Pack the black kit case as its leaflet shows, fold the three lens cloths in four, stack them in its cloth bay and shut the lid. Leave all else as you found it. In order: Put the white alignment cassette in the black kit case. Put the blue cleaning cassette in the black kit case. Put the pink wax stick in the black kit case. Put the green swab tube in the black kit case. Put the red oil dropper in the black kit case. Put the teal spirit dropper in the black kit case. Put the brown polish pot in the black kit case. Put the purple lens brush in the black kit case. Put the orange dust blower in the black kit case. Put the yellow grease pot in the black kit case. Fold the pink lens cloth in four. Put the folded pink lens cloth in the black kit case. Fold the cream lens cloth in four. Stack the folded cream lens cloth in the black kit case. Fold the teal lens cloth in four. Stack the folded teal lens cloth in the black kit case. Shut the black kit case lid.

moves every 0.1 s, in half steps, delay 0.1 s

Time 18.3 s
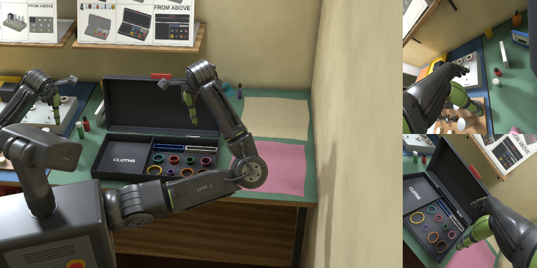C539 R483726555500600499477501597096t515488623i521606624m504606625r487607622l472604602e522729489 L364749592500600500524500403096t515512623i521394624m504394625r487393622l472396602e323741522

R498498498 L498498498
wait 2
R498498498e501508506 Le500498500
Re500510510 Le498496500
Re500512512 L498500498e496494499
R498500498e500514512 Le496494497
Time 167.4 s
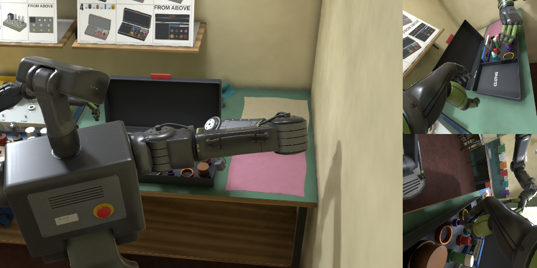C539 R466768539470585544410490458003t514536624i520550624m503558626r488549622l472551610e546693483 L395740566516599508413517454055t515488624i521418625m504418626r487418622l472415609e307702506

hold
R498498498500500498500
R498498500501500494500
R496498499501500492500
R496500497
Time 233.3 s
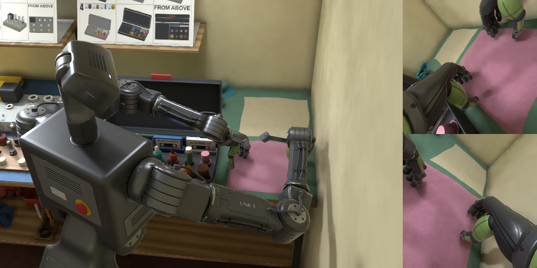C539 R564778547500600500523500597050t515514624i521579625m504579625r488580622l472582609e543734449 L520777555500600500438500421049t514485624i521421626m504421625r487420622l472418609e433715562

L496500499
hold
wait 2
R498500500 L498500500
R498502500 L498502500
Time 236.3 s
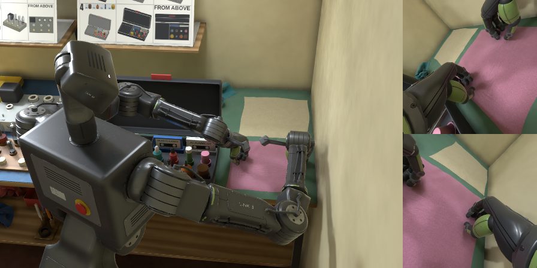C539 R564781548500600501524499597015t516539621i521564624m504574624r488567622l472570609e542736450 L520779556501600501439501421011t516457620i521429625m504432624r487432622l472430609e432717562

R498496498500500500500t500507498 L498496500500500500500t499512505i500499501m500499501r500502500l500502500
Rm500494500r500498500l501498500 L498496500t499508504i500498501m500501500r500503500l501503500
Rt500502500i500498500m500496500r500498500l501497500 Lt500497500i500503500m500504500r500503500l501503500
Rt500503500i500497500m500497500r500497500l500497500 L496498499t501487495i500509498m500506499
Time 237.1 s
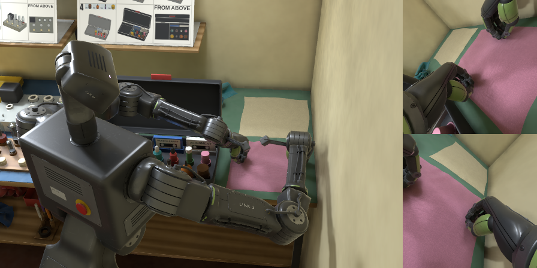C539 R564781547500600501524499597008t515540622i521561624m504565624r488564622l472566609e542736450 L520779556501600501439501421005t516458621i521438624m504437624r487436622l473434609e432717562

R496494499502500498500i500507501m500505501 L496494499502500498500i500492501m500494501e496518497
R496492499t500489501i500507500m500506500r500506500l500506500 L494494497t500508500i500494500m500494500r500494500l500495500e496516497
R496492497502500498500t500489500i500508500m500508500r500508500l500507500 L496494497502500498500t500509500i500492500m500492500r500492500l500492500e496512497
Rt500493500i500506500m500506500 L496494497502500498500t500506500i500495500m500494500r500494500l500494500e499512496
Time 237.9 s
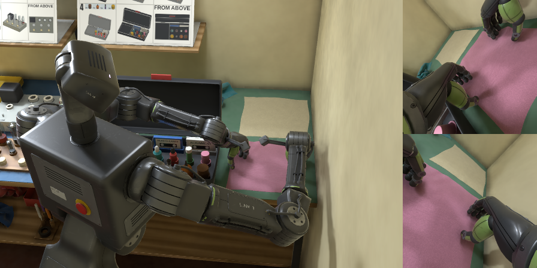C539 R563780548501600503524497597049t515515624i521579625m504579625r488580622l472582609e542736448 L520778556502600503439503421049t515485624i521421625m504421625r487421622l473418609e431721561

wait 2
R498498498 L498498500
R498500500 L498500500
R498504500 L498502500
R496506499 L498504500
R498504500 L498506500
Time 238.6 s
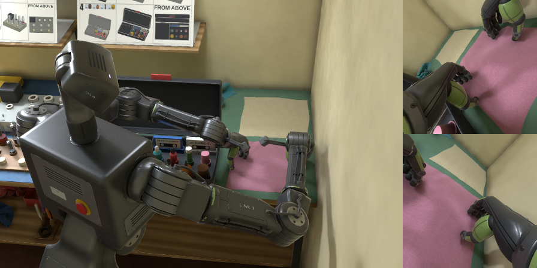C539 R564780547501600503524497597050t515514624i521579625m504579625r488580622l472582609e542736448 L520778556502600503439503421050t515486624i521421625m504420625r487421622l473418609e431722561

R498506500 L498506498
L496508499
Lt501500501
Rt501501500 L498506500
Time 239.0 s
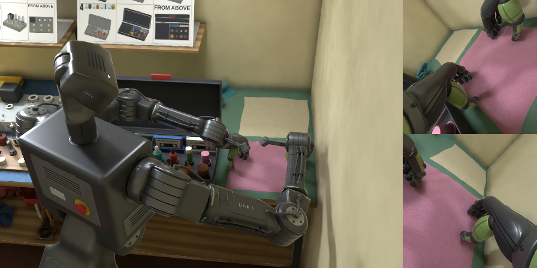C539 R563781548501600503524497597050t514514624i521579625m504579625r488580622l472582609e542736449 L520779556502600502439503421050t514485624i521421625m504420625r487421622l473418609e431722561

L498506500
Lt501501501
L496506499
Lt502501500
Rt501501501 L496506499t502501500
hold
L496504499
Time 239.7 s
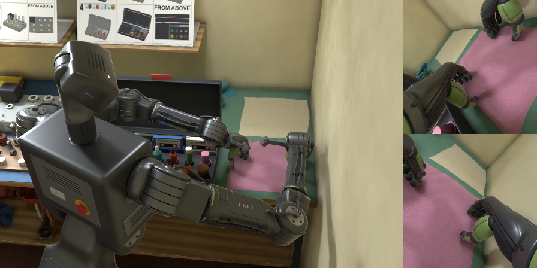C539 R564781548501600503524497597051t515514624i521579625m504579625r488580622l472582609e542736449 L520779556502600502439503421050t514485624i521421625m504420625r487421622l473418609e431722561

Lt502502500
Rt501502500 Lt502502500
R496508497
hold
R498506500496500501500 L498504500498500502500t502502501
R498506500492500501500 L498506500493500505500
hold
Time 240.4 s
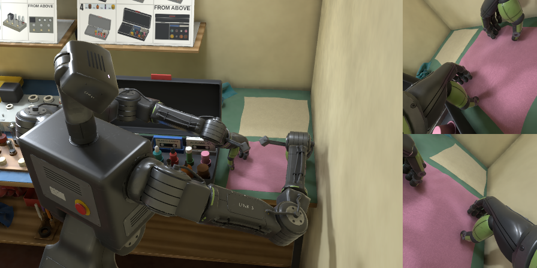C539 R564781547500600501524499597050t515514625i521579625m504579625r488580622l472582609e542736450 L520779556501600502439502421050t515485624i521421625m504420625r487421622l473418609e431722561

Lt502502500
Rt501501499 Lt500500499
hold
R496504499 Lt500499500
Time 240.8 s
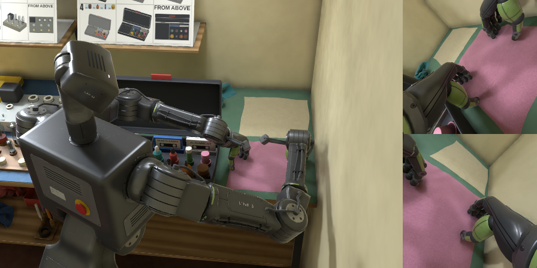C539 R564781548501600499524501597050t515514624i521579625m504579625r488580622l472582609e542735451 L520779556500600500439500421051t516487624i521421625m504421625r487421622l473418609e431722561

R496506499t501501500 Lt499499500
L496506499
Lm500500501
Li500500501
hold
Rt501501501i500501501
Rm499500501
R498506500498500502500
Li500499500
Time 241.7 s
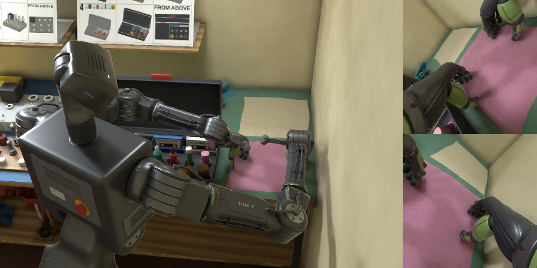C539 R564781548501600499524500597050t515515625i521579626m504580626r488580622l472582609e542735451 L520779556500600500439500421050t515486624i521421626m504421625r487421622l473418609e431722561

L496506497500500500500m500499501
R496506497m500501500
Rt500503500i500499500m500499500r500494500l500494500 L496506499t500499500i500502500m500501500r500505500l500505500
Ri500500499r500498500l500498500 Lt500494499i500504499m500502499r500507500l500507500
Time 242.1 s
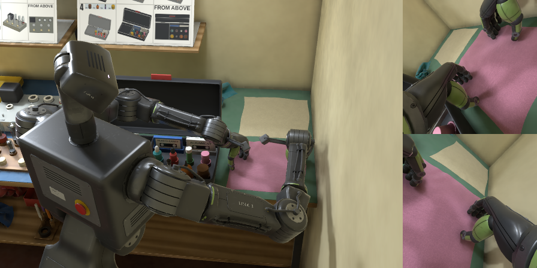C539 R564781548500600499524501597049t515515625i521578626m504579626r488580622l472582609e542735451 L520779556501600501439501421050t515486624i521421626m504421626r487421622l473418609e431722561

Rt500501499i500499499r500495500l500496500 Lt500492499i500505499
Rt500506499i500496499m500498499r500496500l500496500
Rt500508499i500495500 L496506497i500505500m500502500l500502500
Lt500495500m500502500r500501500
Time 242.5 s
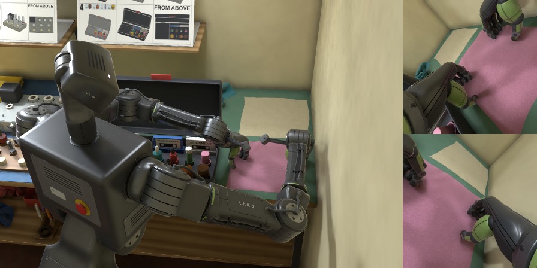C539 R564781548500600499524501597047t515515624i521576625m504579625r488574622l472576609e542735451 L520779556501600501439501421043t515481624i521422625m504422625r487427622l473425609e431722561

Rm500498500r500499500 L494506497i500505500m500502500r500502500l500502500
Rt501506499i500497500m500497500r500498500l500498500 Lt500496500i500506499m500502500l500502500
R498506498t501505499i500496499 Li500507499m500502500r500502500l500502500
Rt500505499m500497500r500497500l500497500 Lm500502500r500502500l500502500
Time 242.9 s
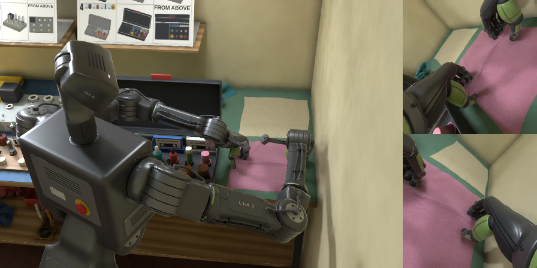C539 R564781548500600499524501597039t515521624i521574625m504576625r488572622l472574609e542735451 L520779556501600501439501421039t515478624i521424625m504425625r487429622l472427609e431722561

R496506497t500503500i500496500 Lt500496500i500505500m500502500l500502500
Li500505500m500502500r500502500
R496508497t500503500i500497500m500498500r500499500l500499500 Lm500502500
Rt500503500i500496500m500497500r500498500l500498500 Lt500495499i500506499m500502500r500502500l500502500
Rt500503500 Li500506499m500502500r500502500
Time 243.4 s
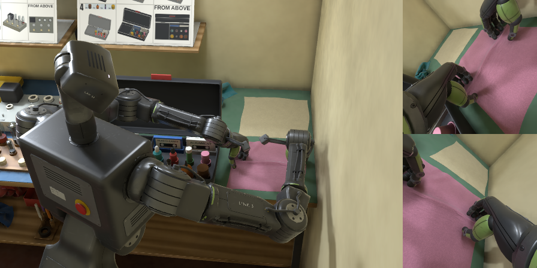C539 R564781548500600500524500597033t515524624i521572625m504574625r488569622l472571609e542736451 L520779556501600501439501421034t515476624i521426625m504427625r487432622l472429609e431722561

Rt500504500 Ll500502500
R497508495i500496499m500498500r500498500l500498500 Lt500499500
Rt500502500i500497500 Lt500502501i500504500r500501500l500501500
Rt500504499i500495499r500498500l500498500 Lt500499500i500506500m500501500
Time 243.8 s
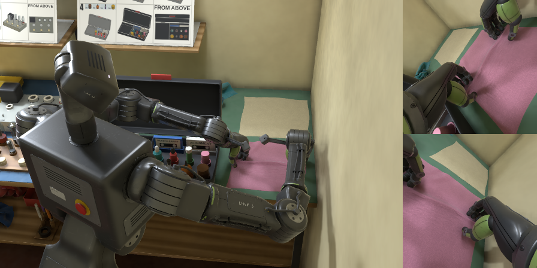C539 R564781548500600499524500597032t515525624i521571625m504571625r488567622l472569609e542736451 L520779556501600501439501421030t515473623i521427625m504429625r487433622l472431609e431722561

Lt500498500l500501500
Rt500504499m500499500r500499500l501499500 Lt500497499i500507499m500502500r500501500l500501500
Ri500496500 L495508495l500502500
R496506497t500504500 Lt500498500i499507499r500502500
Rl500499500 Lt500499500m500501500r500501500
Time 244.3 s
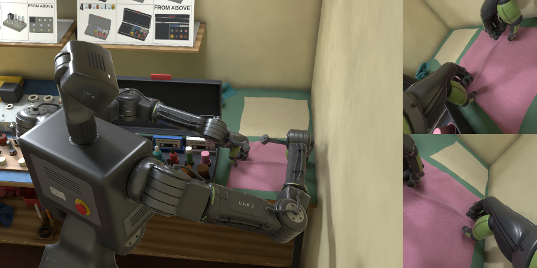C539 R564781548500600499524501597027t515527623i521569625m504570625r488565622l473567609e542736451 L520779556501600501439502421026t515471623i521428626m504431625r487435622l472433609e431722561

R497506495t500503500i500496500m500498500r500499500 Lt500499500r500501500
R498498500500500500500i500495499r500498500l500498500 L498498500500500500500t500503501i500502500m500499501r500499500l500499500
Rt500502499m500498500r500497500l500498500 Lt500499500i500504499m500500501
Rt500502499i500495499m500498500l500497500 Lt500496500i500504499m500501500
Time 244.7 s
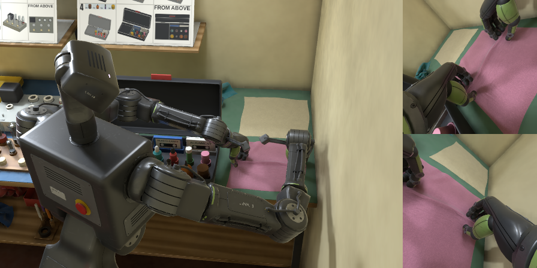C539 R564781548500600500524500597022t515531623i521567625m504568625r488564622l473566609e542736451 L520779556502600501439502421025t515470623i521429626m504432625r487436622l472434609e431722561

Rt500502500 Lr500501500l500501500
Lm500502500
Rt499494502i500505501m500501501r500506500l500506500 Lt499506501i500500501m500501500r500497500l500497500
Ri501506501
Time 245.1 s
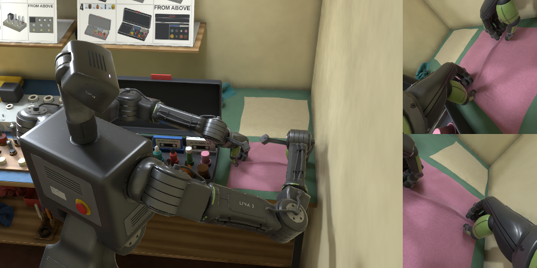C539 R564781548500600500524500597016t516533623i521563624m504566625r488562622l473563609e542736451 L520779556501600501439502421019t516467623i521433625m504432625r487436622l472434609e431722561

L496500499
R496502499t500495500i500501500m500501500 L496502499
Rt500495500 Lt500503501
Rm500502500
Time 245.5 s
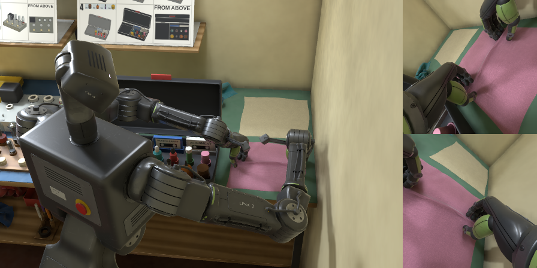C539 R564781548500600500524500597024t515529624i521568625m504567625r488568622l472569609e542736451 L520779556502600501439502421024t515472624i521433626m504433625r487432622l472430609e431722561

Rt500496501 Lt500504501
R498500498
Rt500496501 Lt500502500i500502500m500501500r500502500l500502500
Rm500499500
Lm500501500r500501500
hold
Lt500501501i501502499
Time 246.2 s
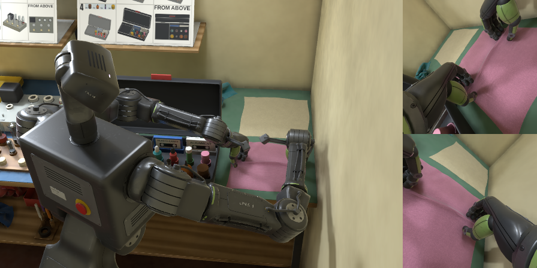C539 R564781548500600500524500597026t515527624i521567625m504567625r488568622l472569609e542736451 L520779556502600501439502421024t515472624i521433626m504434625r487434622l472432609e431722561

Rt501496501
hold
Li500499500
Rt500495501
Lt500503500
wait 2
Lt500503501
hold
Lt500497500i499500500m500501500r500505500l500505500
Lt500493499i499503500m500502500
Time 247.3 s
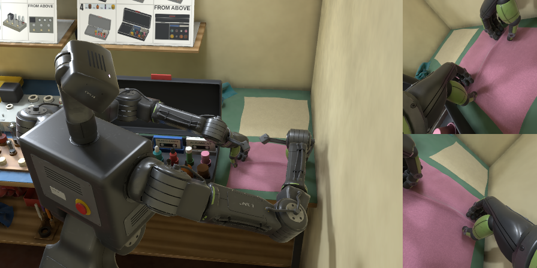C539 R564781548500600500524500597026t515526624i521567625m504567625r488568622l472569609e542736451 L520779556501600501439502421022t515472624i522434625m504434625r487433622l472432609e431722561

Lt500494499i500502500r500505500
Rt500496501 L498502500502500498500t500496499l501502500
Lm500501500r500502500l501502500
Lt501498500r500502500
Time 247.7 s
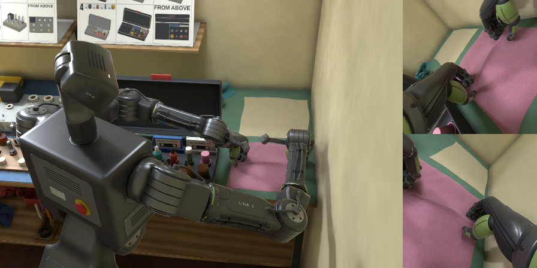C539 R564781548500600500524500597026t515526624i521567625m504567625r488568622l472569609e542736451 L520779556502600501439502421018t515469624i521436625m504436625r487439622l472437609e431722561

Lt501499500l500501500
hold
Ll500501500
hold
Lt500499500
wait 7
Rt500497500 Lt501500500
hold
hold
L498502502500500500500
hold
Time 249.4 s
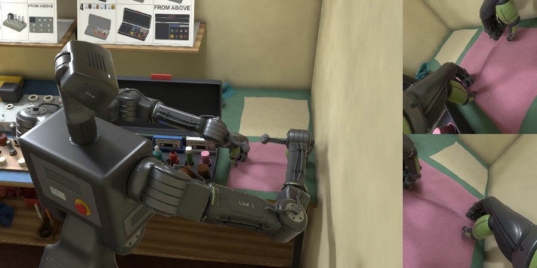C539 R564781548500600500524500597027t515526624i521567625m504567625r488568622l472569609e542736451 L520779556502600502439502421019t515470624i521436625m504436625r487441622l473439609e431722561

hold
hold
Rt500498501
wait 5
Lt500499500
hold
hold
hold
hold
Rt499498500 Li500499500
Lr500498500l500498500
Lt501500500r500496500l500495500
Lm500499500r500495500l500494500
Lr500496500
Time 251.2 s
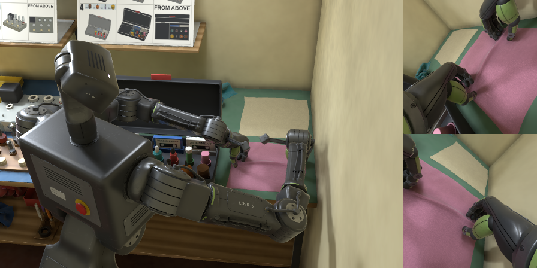C539 R564781548500600500524500597026t515526624i521567625m504567625r488568622l472569609e542735451 L520779556502600501439502421020t515471624i521435625m504436625r487438622l473436609e431722561

hold
hold
Rt500498500
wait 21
Rt500499501
hold
hold
hold
Lt501500501
hold
Rt500498500
hold
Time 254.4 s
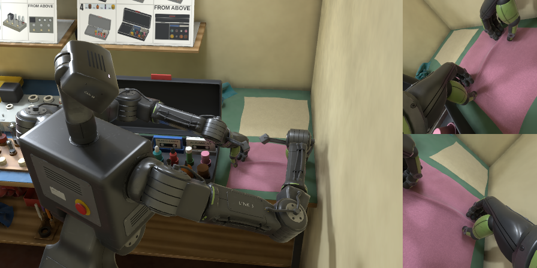C539 R564781548500600500524500597026t515527625i521567625m504567625r488568622l472569609e542735451 L520779556502600501439502421020t515471625i521435625m504435625r487435622l473433609e431722561

hold
hold
hold
Lt501500499
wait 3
Lt500498500r500505500l500505500
Lt501494499i500502500m500501500
Lt501490498i499504499m500502499
Lt501491498
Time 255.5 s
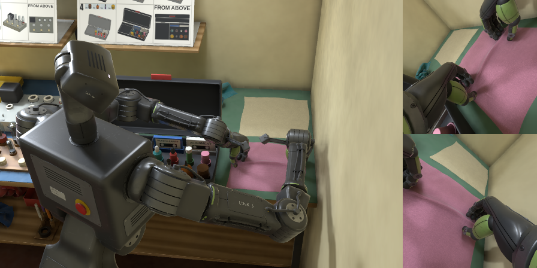C539 R564781548500600500524500597026t515526624i521567625m504567625r488568622l472569609e542735451 L520779556502600501439502421020t515471624i521436625m504435625r487439622l473437609e431722561

L498502500t500494499i500501500r500501500
Lt500499500m500501500l500501500
hold
Lt500498499i500501500m500502500r500501500l500501500
Lt500499500l500501500
Lr500501500
Lt500501500i500499500
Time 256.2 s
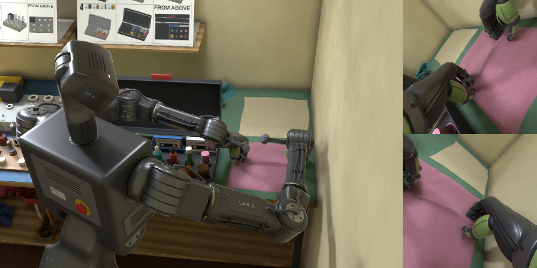C539 R564781548500600500524500597026t515526624i521567625m504567625r488568622l472569609e542735451 L520779556502600502439502421010t516463623i521439624m504438624r487441622l473439609e431722561

Lt500502500r500501500l500501500
Lt500503501
Lt500502501
Rt499499500 Lt500501501
hold
Lt500502501
Lt500503501i500499501m500500501
hold
hold
Lr500501500l500501500
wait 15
Rt500499501
hold
hold
hold
Rt500498500
hold
hold
hold
hold
hold
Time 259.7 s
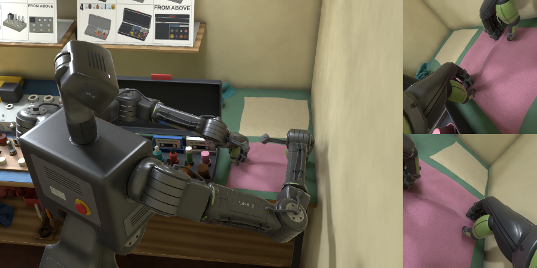C539 R564781548500600500524500597026t515526625i521567625m504567625r488568622l472569609e542735451 L520779556502600502439503421010t516464623i521439625m504439625r487443622l472442609e431722561

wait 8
Rt499499499
hold
hold
Lt500503501l500499500
Li500500501r500497500l500497500
Rt500499501 Lt499504501r500495500l500495500
hold
Li500499500
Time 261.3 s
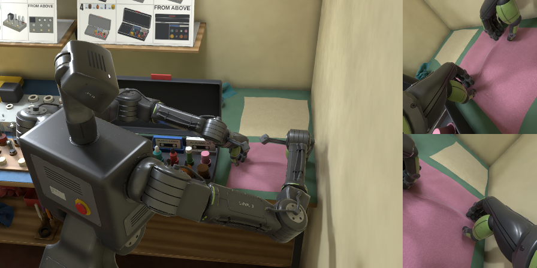C539 R564781548500600500524500597026t515526624i521567625m504567625r488568622l472569609e542736451 L520779556502600502439503421011t515465624i521439626m504439625r487441622l472439609e431722561

Lt500503501
Lt500504501
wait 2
Lt499505501
hold
Lt499506501
hold
Li501499500
Rt499499501
Lt499506502
Lt499507502
Li499500500
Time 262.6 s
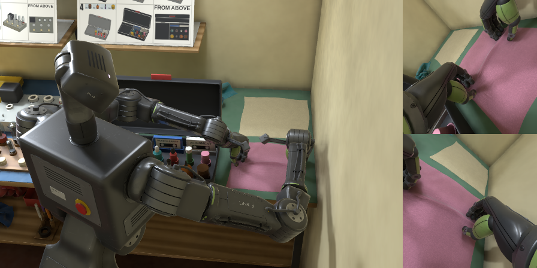C539 R564781548500600500524500597026t515526625i521567625m504567625r488568622l472569609e542735451 L520779556502600502439502421013t515466624i522438625m504439625r487438622l472436609e431722561

Li499501500
Lt499508501
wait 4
Rt500499499
hold
hold
hold
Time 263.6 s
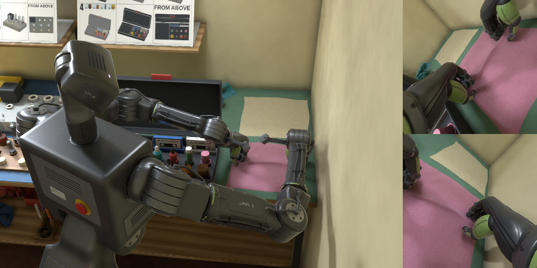C539 R564781548500600499524501597026t515526624i521567625m504567625r488568622l472569609e542735451 L521779556502600502439502421014t515467624i521439625m504439625r487438622l472436609e431722561

Lt499508501
hold
hold
Rt499499501
Lt499506502
hold
hold
Lt499506501
hold
Lt499505501
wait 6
Lt499505500
hold
Lt500504500
hold
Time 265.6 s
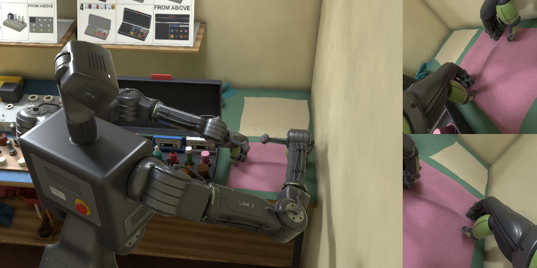C539 R564781548500600499524501597026t515526625i521567625m504567625r488568622l472569609e542735451 L520779556502600502439502421015t515469624i521439625m504439625r487438622l472436609e431722561

hold
Lt500502501i500501500m500501500r500501500l500501500
Rt500498500 Lt500499500i500502500r500506500l500506500
Lt501494499i500504499m500502500
Lt501490497i500506498m500504499r500505500l500505500
Lt501490497
Rt500499500 Lr500502500
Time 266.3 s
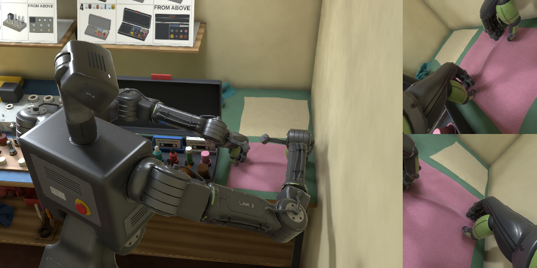C539 R564781548500600500524500597026t515526624i521567625m504567625r488568622l472569609e542736451 L520779556502600502439503421008t516464623i521443625m504439625r487444622l472442609e431722561

Ll500501500
hold
Lt500501500
Lt500502501
Li500500501
Lt500502502i500499501
Lt500502501r500501500l500501500
Lt500502501m500502500
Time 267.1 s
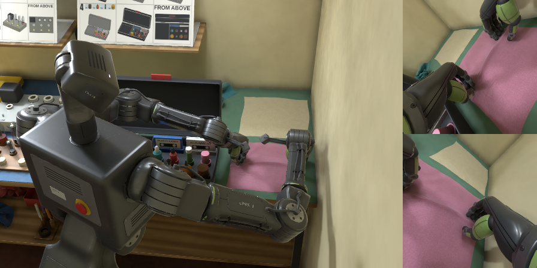C539 R564781548500600499524500597026t515526624i521567625m504567625r488568622l472569609e542736451 L520779556502600502439503421004t516462623i521445625m504441625r487447622l472444609e431722561

Lr500502500l500502500
Rt499499501 Lt500502500
Lt500503501
Li500499501
hold
hold
hold
Ll500501500
hold
Lr500501500
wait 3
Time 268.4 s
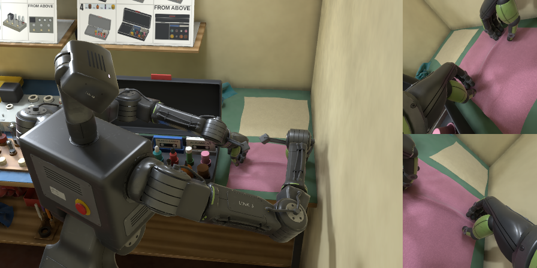C539 R564781548500600499524500597026t515526625i521567625m504567625r488568622l472569609e542735451 L520779556502600502439503421006t516464624i521444625m504443625r487449622l472447609e431722561

hold
hold
Rt500498499
hold
hold
hold
hold
Rt500499501
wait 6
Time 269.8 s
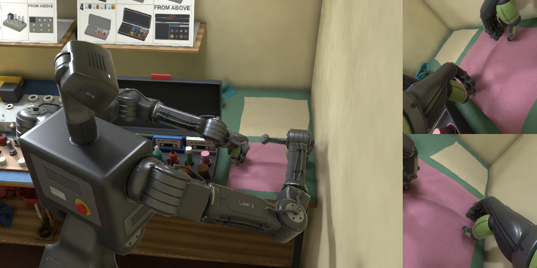C539 R564781548500600500524500597026t515526625i521567625m504567625r488568622l472569609e542736451 L520779556502600502439503421006t516464624i521444625m504443625r487449622l472447609e431722561

hold
hold
Rt499499501
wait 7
Lr500499500l500499500
Li500499500r500496500l500496500
Rt499498499 Lt499501500i500498500m500499500r500493500l500495500
Lr500493500l500494500
Li500497500
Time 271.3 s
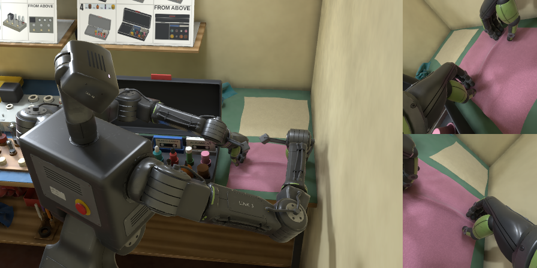C539 R564781548500600499524501597026t515526624i521567625m504567625r488568622l472569609e542735451 L520779556502600502439503421006t515464624i521444625m504442625r487444622l472443609e431722561

Lt499501501
hold
Li501498501
Lt500502501i500500501
Rt500499501 Lt500503501i500501500
hold
Ri500501501
Lt499503501
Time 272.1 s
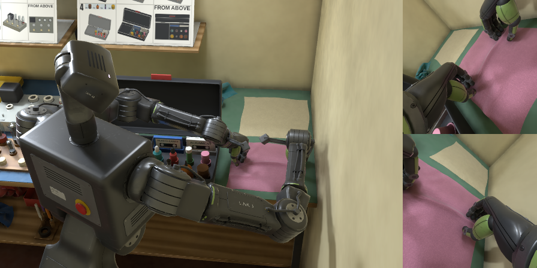C539 R564781548500600500524500597026t515526624i521567625m504567625r488568622l472569609e542736451 L520779556502600501439502421007t515463624i521442625m504442625r487441622l472440609e431722561

Lt499504501
hold
Ri500500499
hold
Lt499504500
Lt499505500
hold
L496502499
Lt500501500r500506500l501505500
Lt500495499i500503499m500501500
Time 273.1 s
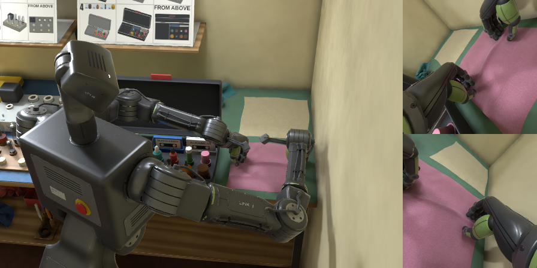C539 R564781548500600499524501597026t515526624i521567625m504567625r488568622l472569609e542735451 L520779556502600502439502421008t515465624i521442625m504442625r487441622l472440609e431722561

Lt501491497i500505498m500502499
hold
Lt501495499i500503499
Lt500498500
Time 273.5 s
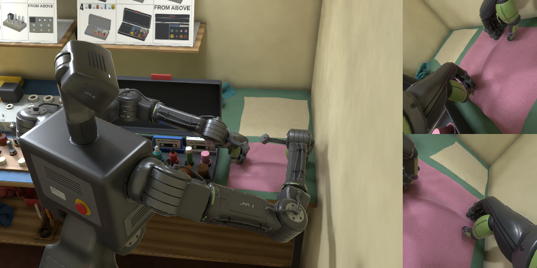C539 R564781548500600499524501597026t515526624i521567625m504567625r488568622l472569609e542735451 L520779556502600502439502421000t516457622i521446624m504443624r487447622l473445609e431722561

Li500501500
Rt499499500 Lt500499500
Lt500501500
Lt500502501i500500501m500500501r500501500l500501500
Lt500503501i500499501m500499501
Lt500504501
Lm500500501r500501500l500501500
Lt500502501
hold
Ri500500501 Lt500501501
hold
Lr500501500l500501500
hold
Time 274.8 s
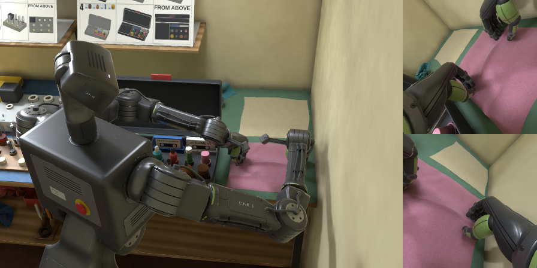C539 R564781548500600500524500597026t515526624i521567626m504567625r488568622l472569609e542736451 L520779556502600502439502421002t515461624i521445625m504444625r487449622l473447609e431722561

hold
hold
hold
Rt500499501
Ri501501499
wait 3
Ri499500501
hold
Rt499498500 Lr500499500l500499500
Li500499500r500496500l500496500
Lm500499500r500494500l500495500
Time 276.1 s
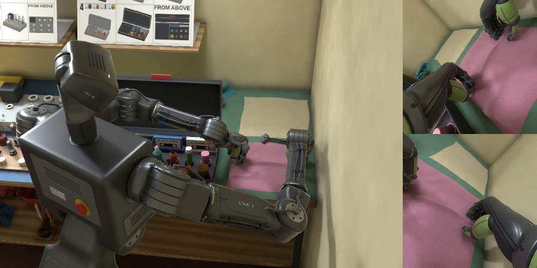C539 R564781548500600499524500597026t515527625i521568626m504567625r488568622l472569609e542735451 L520779556502600502439502421002t515461624i521445625m504444625r487449622l473447609e431722561

Lt500502500i500498500l500495500
Lt499503501r500497500
Ll500498500
Rt500498500 Li500499501m500499501r500499500
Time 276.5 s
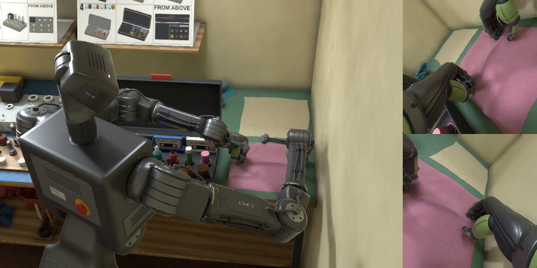C539 R564781548500600500524500597026t515526625i521568626m504567625r488568622l472569609e542735451 L520779556502600502439502421003t515461624i521443625m504443625r487443622l473441609e431722561

Lt499504501
hold
Lt500505501
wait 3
Lt499505501
Ri501500499
hold
hold
Lm500498500
Ri499500501 Lt500505502m500498501
hold
Li500498500
Li500499500
Li500501500m500499500
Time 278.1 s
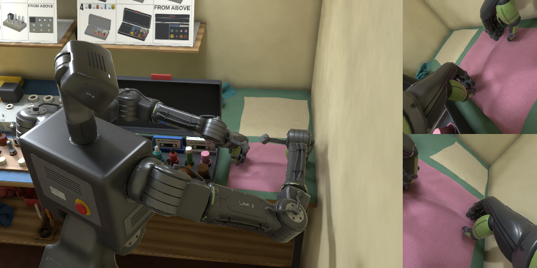C539 R564781548500600500524500597026t515526624i521567626m504567625r488568622l472569609e542735451 L520779556502600502439502421005t515463625i521443625m504443626r487443622l473441609e431722561

Li500501500m500500499
Rt500499500
Lt499506501m500501500
hold
R498502498i501500499
hold
hold
hold
hold
hold
hold
hold
Ri499500501
Rt499499501
hold
hold
Lt499506501
hold
Rt499498500
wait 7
Lt499503501i500502500m500502500r500503500l500503500
Lt500497500i500505500m500505500r500505500l500505500
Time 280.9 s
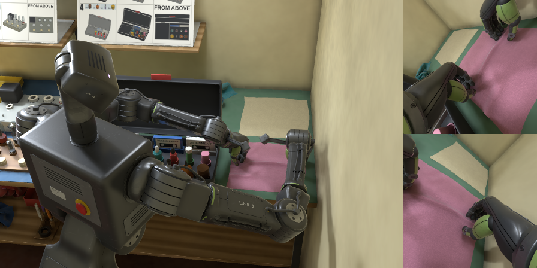C539 R564781548500600500524500597026t515526624i521567626m504567625r488568622l472569609e542735451 L520779556502600502439502421005t515463624i521443625m504443625r487443622l473441609e431722561

Ri501500499 Lt500496500i500505500r500505500l500505500
Lt500495500i500506500m500503500r500506500l500506500
Lt500495500i500506499m500500499r500506500l500506500
Lt500495500
